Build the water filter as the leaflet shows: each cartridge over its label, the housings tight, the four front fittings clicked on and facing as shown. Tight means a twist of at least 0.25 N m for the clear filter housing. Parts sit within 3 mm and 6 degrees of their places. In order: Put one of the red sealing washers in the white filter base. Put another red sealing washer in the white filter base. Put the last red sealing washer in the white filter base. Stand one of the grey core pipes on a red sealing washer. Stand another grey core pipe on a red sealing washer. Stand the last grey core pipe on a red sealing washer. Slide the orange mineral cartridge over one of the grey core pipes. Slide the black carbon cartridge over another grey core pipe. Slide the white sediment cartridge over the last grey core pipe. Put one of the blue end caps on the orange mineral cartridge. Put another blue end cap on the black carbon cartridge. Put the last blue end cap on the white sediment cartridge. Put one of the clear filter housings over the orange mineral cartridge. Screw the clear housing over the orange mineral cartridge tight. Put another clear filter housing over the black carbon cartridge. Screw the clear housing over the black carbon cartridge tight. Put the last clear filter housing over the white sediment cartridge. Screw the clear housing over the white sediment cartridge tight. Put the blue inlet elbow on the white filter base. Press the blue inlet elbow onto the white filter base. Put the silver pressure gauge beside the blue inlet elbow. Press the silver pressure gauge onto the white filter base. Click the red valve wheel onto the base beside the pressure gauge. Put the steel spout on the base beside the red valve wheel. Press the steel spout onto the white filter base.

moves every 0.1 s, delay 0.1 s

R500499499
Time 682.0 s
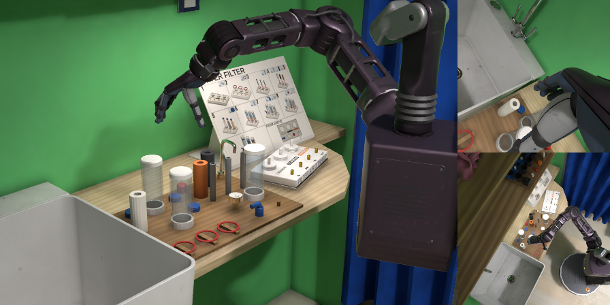C521 R474605568500600500406500534081t513490603i518589604m503590605r489590602l476588586e555562595

R500497499
R500492499e500492500
R501484498e501484501
R501476498e501477500
R501471498e501476500
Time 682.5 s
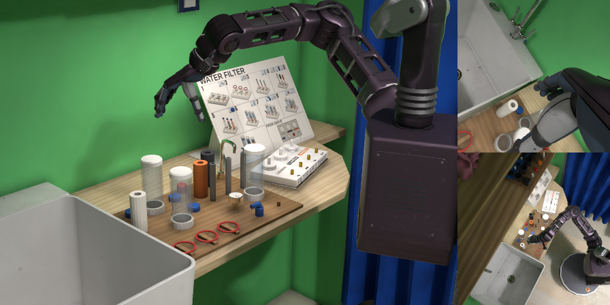C521 R474601568500600500406500533081t513490603i518589604m503590605r489590602l476588586e555559595

R500471499e501476500
R500475499e500477500
R500478499e500478500
R501478498e500478500
R501478498e501478501
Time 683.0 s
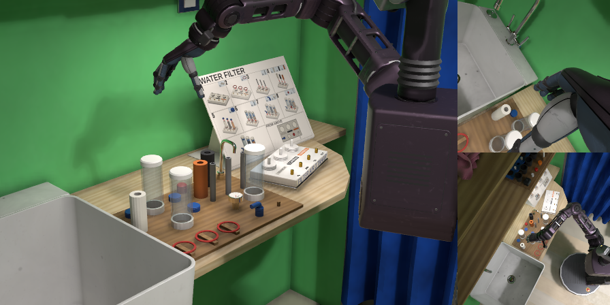C521 R474588568500600500406500533081t513490603i518589604m503590605r489590602l476588586e555547594

R501478498e500478501
R500478499e500478501
R500481499e500479501
R500488499e500485501
hold
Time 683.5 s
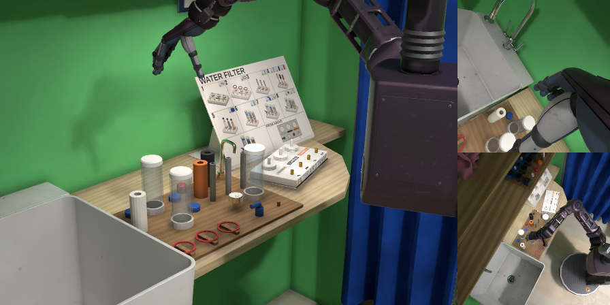C521 R474578568500600500406500534081t513490603i518589604m503590605r489590602l476588586e555536595

hold
hold
hold
hold
B501500499
B508497490
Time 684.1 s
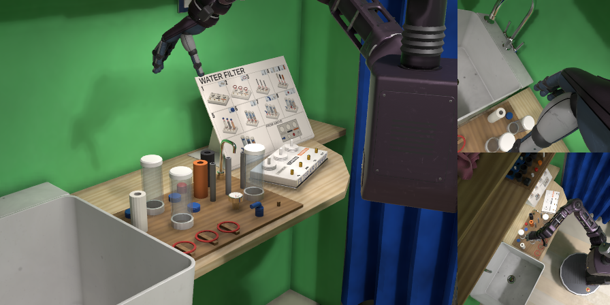C521 R474578568500600500406500534081t513490603i518589604m503590605r489590602l476588586e555535595

B522492473
B537485454
B548481441
B552478435
B552479436
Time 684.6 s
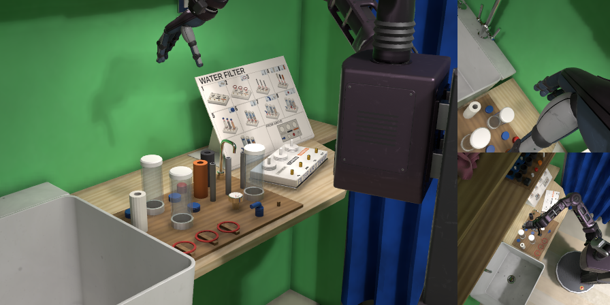C521 R472578599500600500412500548081t513490603i518589604m503590605r489590602l476588586e557535612

B546481443
B534486457
B518492476
hold
hold
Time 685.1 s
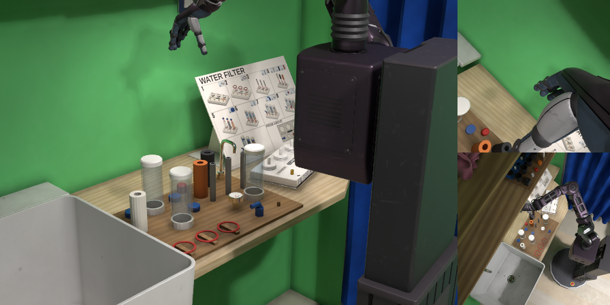C521 R476578626500600499419501559081t513490603i518589604m503590605r489590602l476588586e561534626

hold
R499501500
hold
hold
hold
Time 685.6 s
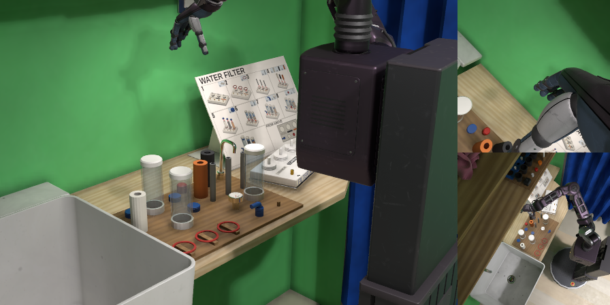C521 R476578624500600500419500559081t513490603i518589604m503590605r489590602l476588586e561535626

hold
hold
Rr500498500
Ri501500500m501500500r500479500l501492504
Ri502500500r501453487l503466504
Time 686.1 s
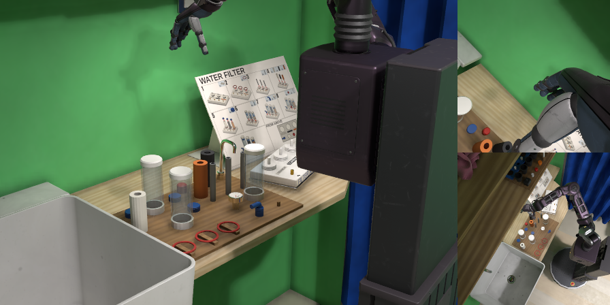C521 R476578624500600500419500559081t513490603i518589604m503590605r489588602l476588586e561535626

Rm502500500r502449465l506447486
Rr502466454l505455465
Rr501489468l503477463
Rr501499485l500497477
Rr500500496l500500493
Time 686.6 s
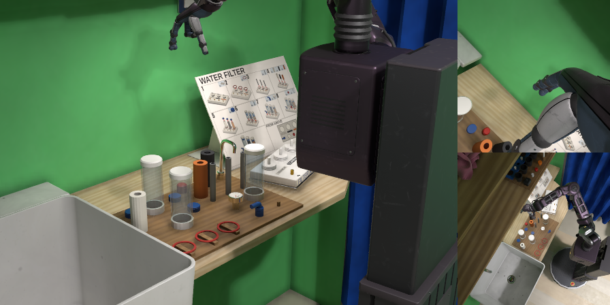C521 R476578624500600500419500559081t513490603i520589604m505590605r491534559l482532556e561535626

R501502498t500506501i500492501m500493500r500499497l500501496
R503512494500497500500t500511501m500489500
R507524488500495500500t500508501m500490500r500500499
R510537483500492500500t500506500i500496500m500495500
R513545480500491500500t500507501i500496501m500497500l501500499
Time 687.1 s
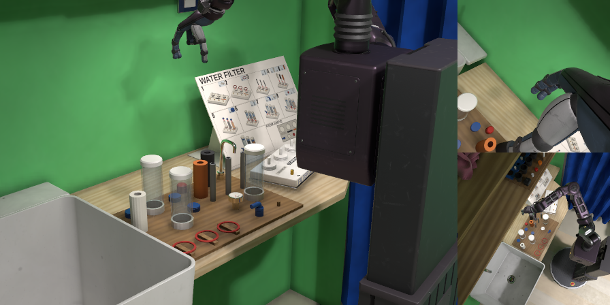C521 R478586620500600500416500554068t513499605i520580605m505579605r492534555l482533551e563538629

R514549478500490500500t501521500i500489501m500491500r500500498l501500498e505517510
R514549478500489500500t499500500i500499500m500499500r500500501l501500500e503517509
R513548478500489500500t500495499r500500501
R513549478500490500500r500500501l500500501
R513549478500490500500m500502500
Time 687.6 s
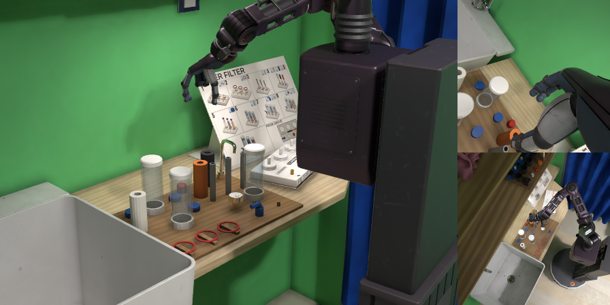C521 R484608611500600500408500540061t513504605i520577606m505577605r492534556l483533550e564545633

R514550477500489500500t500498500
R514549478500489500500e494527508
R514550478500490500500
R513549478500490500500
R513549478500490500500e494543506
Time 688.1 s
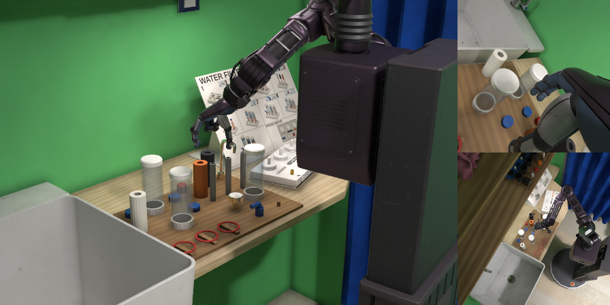C521 R491633601500600500403500523065t513500605i520578606m505578605r492534555l482533550e560559637

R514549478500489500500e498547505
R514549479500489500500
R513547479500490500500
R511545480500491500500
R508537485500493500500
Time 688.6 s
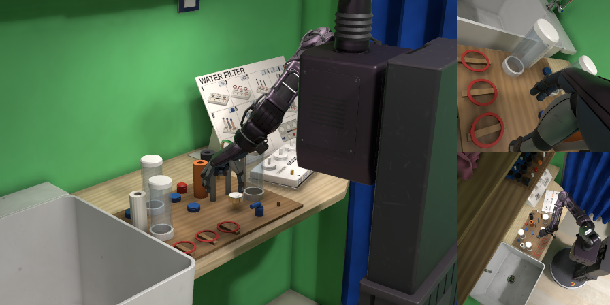C521 R498658590500600500400500505065t513500605i520578606m505578605r492534555l482533550e557581638

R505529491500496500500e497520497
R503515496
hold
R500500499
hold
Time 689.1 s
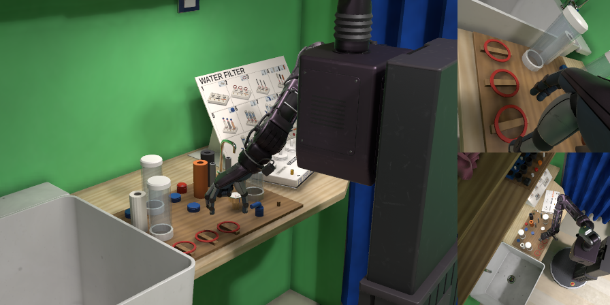C521 R500667587500600500400500500065t513500605i520578606m505578605r492534555l482533550e556590637

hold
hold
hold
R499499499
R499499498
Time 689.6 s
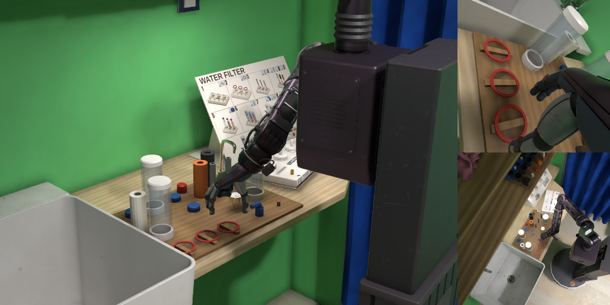C521 R500667587500600500400500500065t513500605i520578606m505578605r492534555l482533550e556590637

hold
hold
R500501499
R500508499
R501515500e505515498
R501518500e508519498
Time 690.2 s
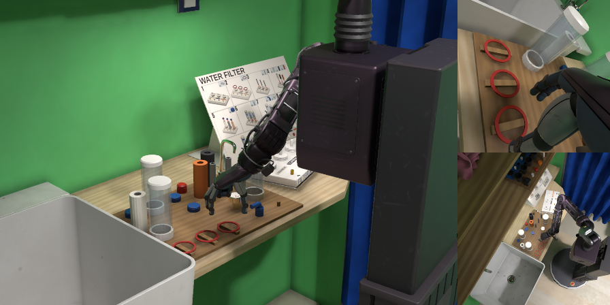C521 R500668587500600500400500500065t513500605i520578606m505578605r492534555l482533550e556591637

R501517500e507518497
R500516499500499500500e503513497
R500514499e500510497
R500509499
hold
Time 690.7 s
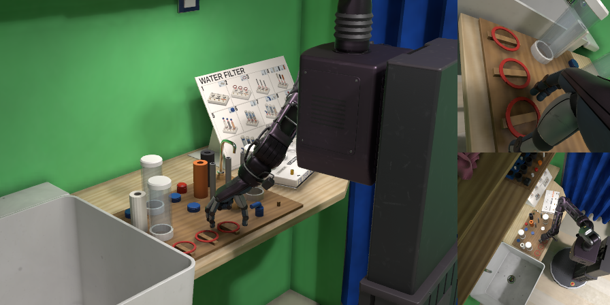C521 R500677587500600500400500499065t513500605i520578606m505578605r492534555l482533550e558598635

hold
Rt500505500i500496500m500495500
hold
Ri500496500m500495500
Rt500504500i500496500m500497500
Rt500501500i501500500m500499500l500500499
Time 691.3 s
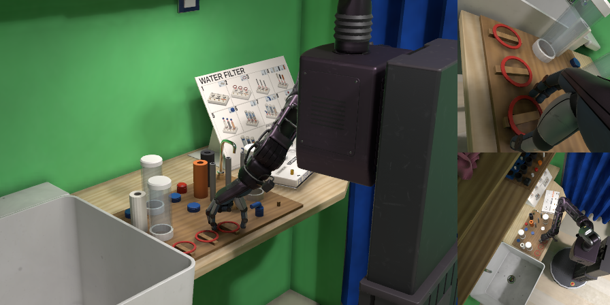C521 R500678587500600500400500499054t513506605i520573606m505572605r492534555l482533550e558599635

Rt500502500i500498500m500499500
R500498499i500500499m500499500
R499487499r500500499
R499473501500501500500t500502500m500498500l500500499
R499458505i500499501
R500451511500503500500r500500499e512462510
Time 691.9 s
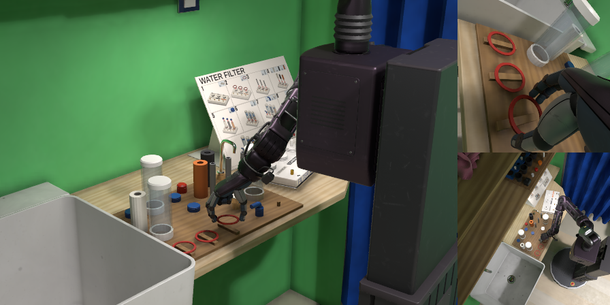C521 R500671588500600500400500500053t513507605i520572605m505571605r492534555l482533549e558596636

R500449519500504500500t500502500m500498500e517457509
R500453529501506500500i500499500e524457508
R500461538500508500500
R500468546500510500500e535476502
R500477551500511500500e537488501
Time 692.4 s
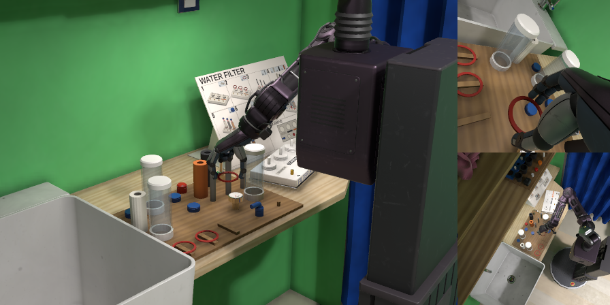C521 R500648602500600500400500509050t513508605i520571606m505570606r492534554l482533549e568577640

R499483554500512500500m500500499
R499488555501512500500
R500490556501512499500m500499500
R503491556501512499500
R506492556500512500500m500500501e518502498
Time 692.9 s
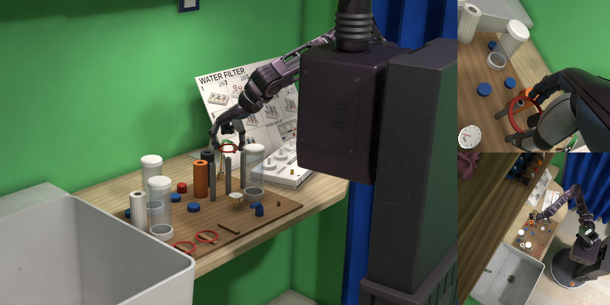C521 R500641629500600500404500529050t513508605i520571606m505570605r492534554l482533549e582572640

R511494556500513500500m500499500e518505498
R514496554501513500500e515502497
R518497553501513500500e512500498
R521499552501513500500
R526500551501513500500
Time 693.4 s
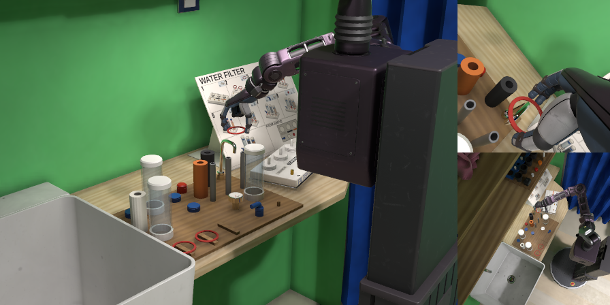C521 R507638660500600499414500551050t513508605i520571606m505570605r492534554l482533549e591573639

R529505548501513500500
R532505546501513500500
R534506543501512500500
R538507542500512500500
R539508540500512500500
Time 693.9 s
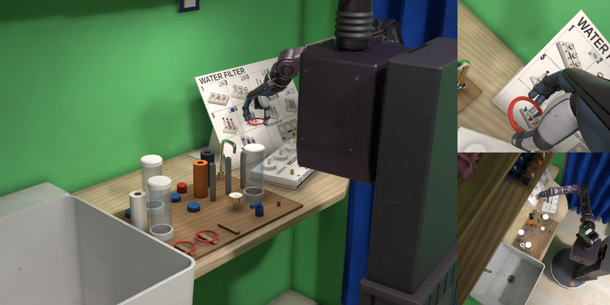C521 R522641681500600500426500567050t513508605i520571606m505570605r492534554l482533549e596575638

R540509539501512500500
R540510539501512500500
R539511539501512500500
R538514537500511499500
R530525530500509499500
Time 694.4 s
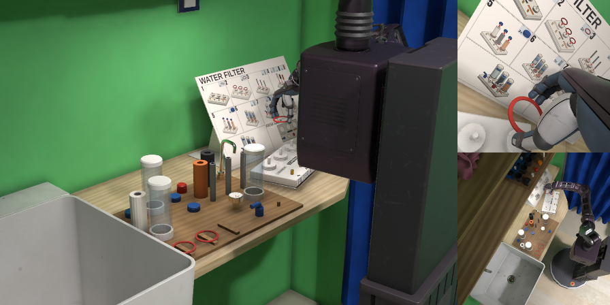C521 R542647701499600500441500581050t513508605i520571606m505570605r492534554l482533549e598578637

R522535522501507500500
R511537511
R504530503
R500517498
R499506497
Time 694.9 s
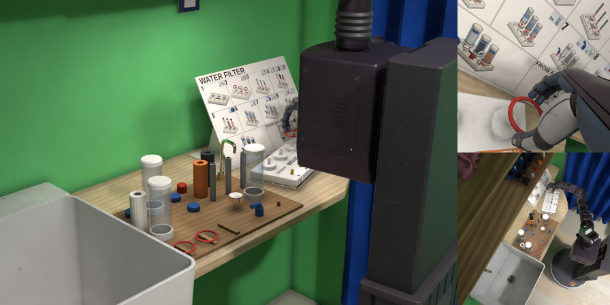C521 R550662710500600500447500585050t513508605i520571606m505570605r492534554l482533549e591586638

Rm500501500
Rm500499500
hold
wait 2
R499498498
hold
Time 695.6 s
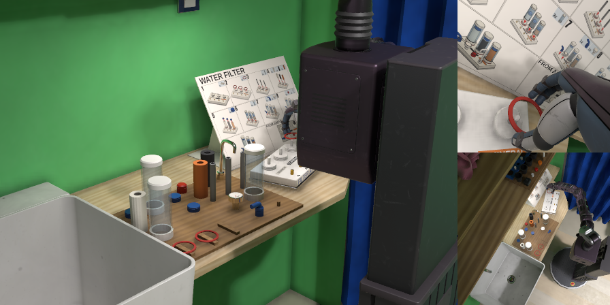C521 R550663709500600500447499585050t513508605i520571606m505569605r492534554l482533549e590587638

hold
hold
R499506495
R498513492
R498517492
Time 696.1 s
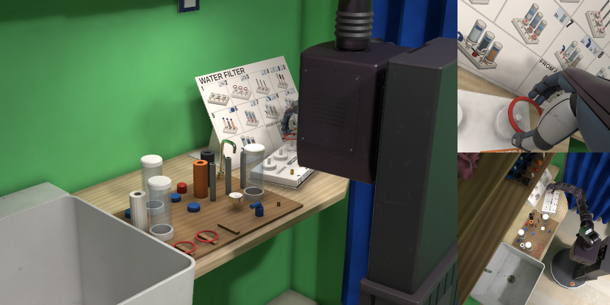C521 R549664709500600500447499585050t513508605i520571606m505569605r492534554l482533549e590587638

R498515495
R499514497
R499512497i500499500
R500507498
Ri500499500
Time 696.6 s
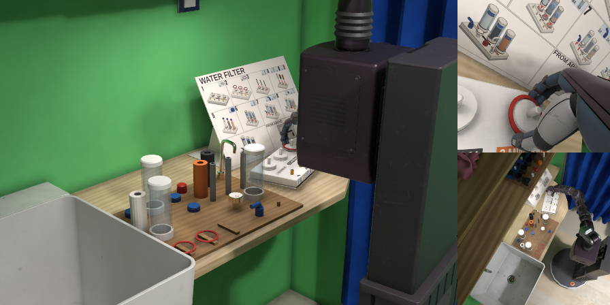C521 R549672707500600500447499585051t513507605i520571605m505570605r492534554l482533549e588592638

hold
Rt500503500
hold
Rt500502500m500499500
Rt501500500i500499500m500499500
Rt500498500i500502500m500502500
Rt500496500i500505500m500505500
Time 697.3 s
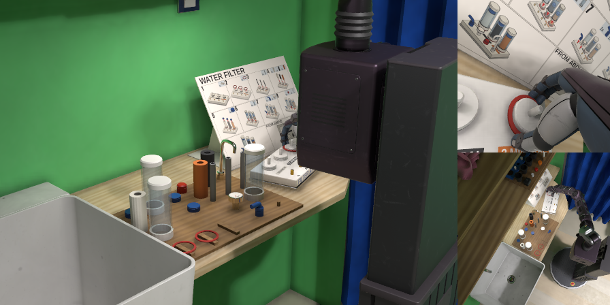C521 R549672707500600500447499585052t513506604i520571605m505571606r492534554l482533549e587592638

Rt500494500i500507500m500508500
Ri500505500r500500501l500500501
Rt500497500m500503500
hold
Rr500500501
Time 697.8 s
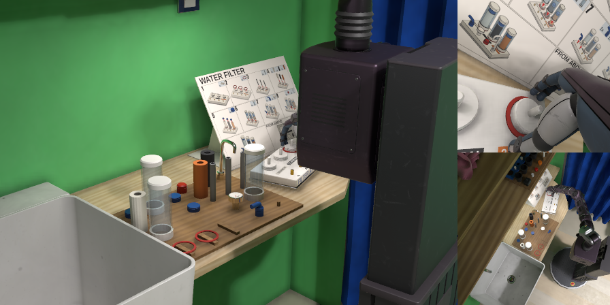C521 R549672707500600500447499585066t513500605i520578606m505578606r492534555l482533550e587592638

hold
R499491498
R499478498e508481502
R498462496
R496450493500499500500
R489446487500498500500
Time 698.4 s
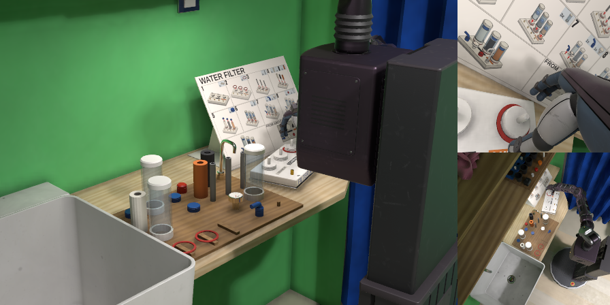C521 R548662707500600501447499585066t513500605i520578606m505578606r492533555l482533550e590586638

R481448480500496500500
R472456472500494500500
R465467465499492499500
R460480461499491499500
R458490459500490500500
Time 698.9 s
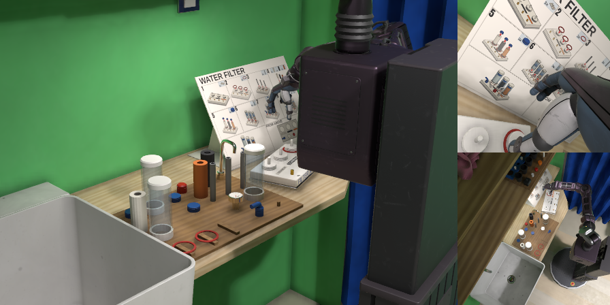C521 R536641695500600500440500580066t513500605i520578606m505578606r492533555l482533550e600576636

R456496457500489500500
R456499456499489500500
R457500455499490500500
R460502454499490500500
R462503452500490500500
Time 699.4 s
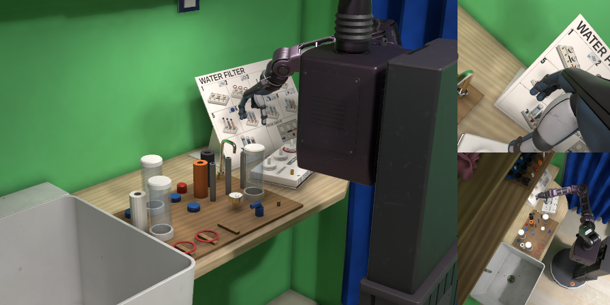C521 R513639672500600500425500567066t513500605i520578606m505578606r492533555l482533550e592575638

R465504452500490500500
R467506450500489501500e477500504
R470508447499489501500e476499503
R474510445499489500500
R478511444500490500500
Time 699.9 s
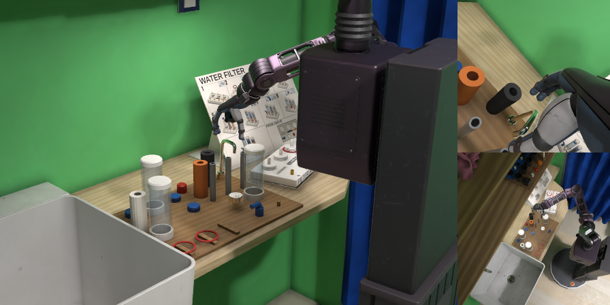C521 R499642649500600500416500554066t513500605i520578606m505578606r492533555l482533550e583575640

R482512443500490500500
R485513443500490500500
R488515442500490500500
R491517442500490500500e473513498
R494518443499490500500e471513496
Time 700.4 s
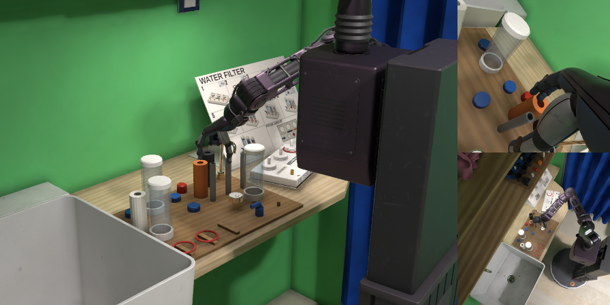C521 R491649621500600501408500538066t513500605i520578606m505578606r492533555l482533550e571580640

R495518443499490500500
R495518442500491500500
R495517442500491500500
R495517442500490500500e464523486
R496517443500490500500e463521483
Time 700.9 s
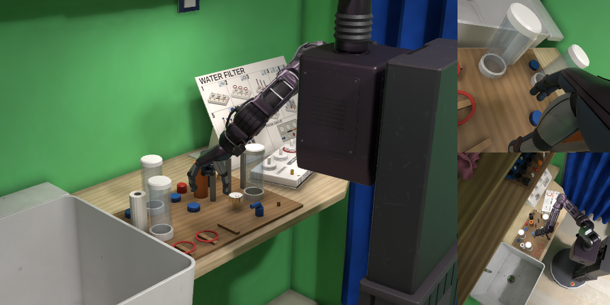C521 R488658593500600500403500523066t513500605i520578606m505578606r492533555l482533550e554589637

R497518452500492500500
R498519466500495500500
R499516482500497500500
R500508492
hold
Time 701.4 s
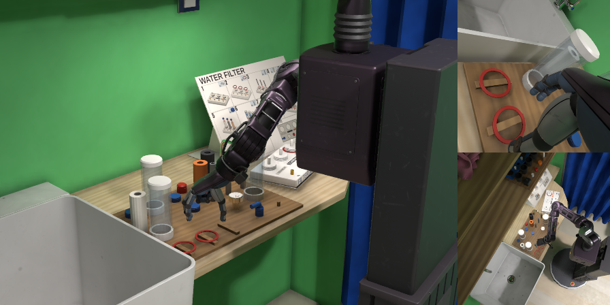C521 R487667576500600500401500513066t513500605i520578606m505578606r492533555l482533550e541599629

hold
R499500499
R499501499
R500508500
R500515500
R500519500
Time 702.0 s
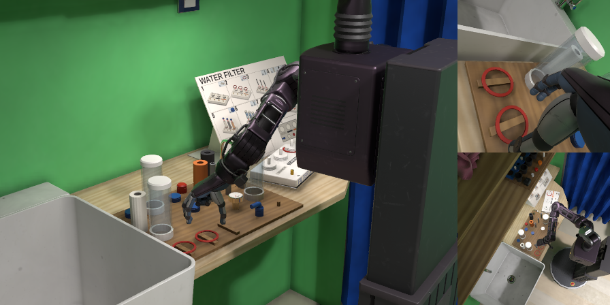C521 R487669576500600500401500512066t513500605i520578606m505578606r492533555l482533550e541601629

R500518499
R500516499
R501515499e501507498
R501510500e500504498
Re500501500
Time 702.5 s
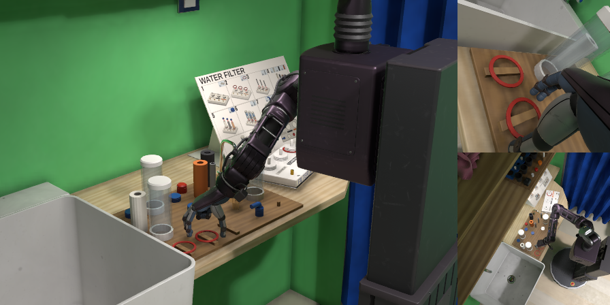C521 R487678576500600500401500512066t513500605i520578606m505578606r492533555l482533550e542606627

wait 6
R500500500
hold
hold
hold
Rt500505500i500496500m500496500
hold
Rt500505500i500496500m500496500
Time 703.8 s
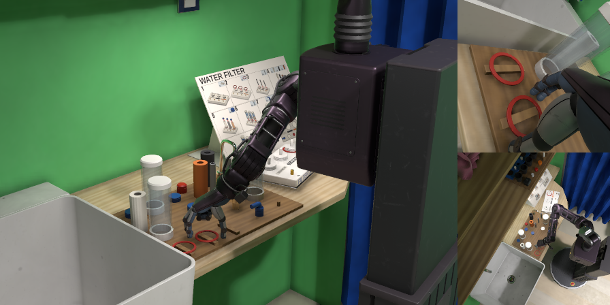C521 R487678576500600500401500512062t513502605i520576606m505576606r492533555l482533550e542606627

Rt500504500i500496500m500496500
Rt500502500i500500499m500499500r500500499
Rt500502500i500498500m500498500r500501500
Rt500502500i500499500
Ri500499500r500500499
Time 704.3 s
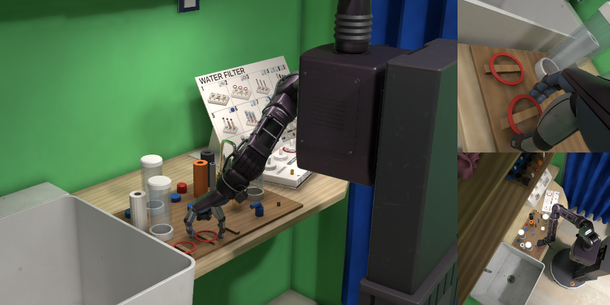C521 R487678576500600500401500512054t513506605i520572605m505572606r492534555l482533550e542606627

R500493499m500499499l501500499
R500480499t500502500m500499499
R500465503i500499500m500498500
R500452508e504465514
R500448516e510458517
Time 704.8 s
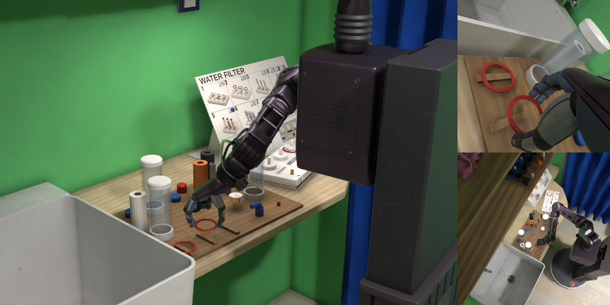C521 R487668577500600500401500513051t513508605i520572605m505571605r492534554l482533549e543602629

R500449525t500502500i500499500e518455518
R501457536500500500500e529458518
R501464544
R501472551i500499500m500499500
R501481554
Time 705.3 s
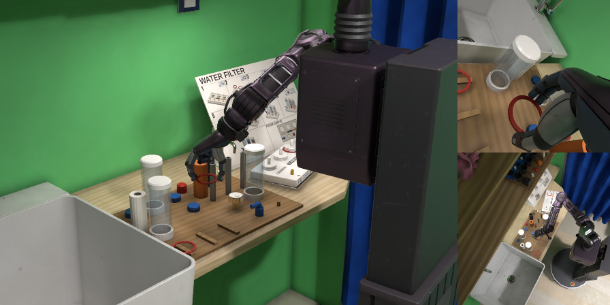C521 R487645597500600500401500512049t513509605i520571605m505570606r492534554l482533549e557579638

R501487556500499500500
R502489558i500499500e531482503
R505490557m500499500
R509492557
R513494556501500500500
